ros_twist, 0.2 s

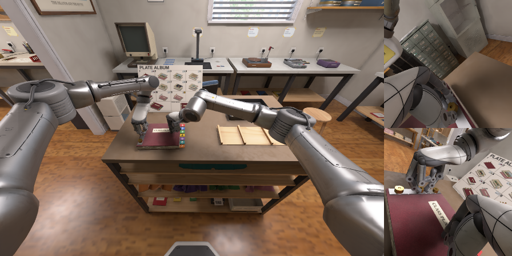R 635 108 43, 0 19 -98, 76 63 12, 0, tips 22 48 87, 19 51 134, 7 47 80, -11 44 72. L 627 258 52, -1 -2 -100, 99 -13 -1, 11, tips 16 -34 133, 26 -63 137, 6 -59 134, -11 -47 60. Base. Head 0 42. Camera 138 0 516, 74 0 -67, 0 -100 0

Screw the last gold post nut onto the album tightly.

right_twist: {linear: {x: 0.000, y: 0.000, z: 0.000}, angular: {x: 0.00, y: 0.00, z: 0.00}}
right_gripper: {position: 0.000}
right_thumb: {thumb_x: 0.000, thumb_y: 0.000, thumb_z: 0.000}
right_index: {index_x: -0.005, index_y: 0.006, index_z: 0.000}
right_middle: {middle_x: 0.000, middle_y: 0.000, middle_z: 0.000}
right_ring: {ring_x: 0.000, ring_y: 0.000, ring_z: 0.000}
left_twist: {linear: {x: 0.003, y: 0.005, z: 0.004}, angular: {x: 0.02, y: -0.02, z: 0.10}}
left_gripper: {position: 0.008}
left_thumb: {thumb_x: -0.001, thumb_y: 0.027, thumb_z: 0.006}
left_index: {index_x: 0.014, index_y: -0.064, index_z: 0.020}
left_middle: {middle_x: -0.001, middle_y: -0.010, middle_z: 0.002}
left_ring: {ring_x: 0.000, ring_y: 0.000, ring_z: 0.000}
cmd_vel: {linear: {x: 0.001, y: 0.000}, angular: {z: 0.00}}
head: {pan: 0.00, tilt: 0.00}
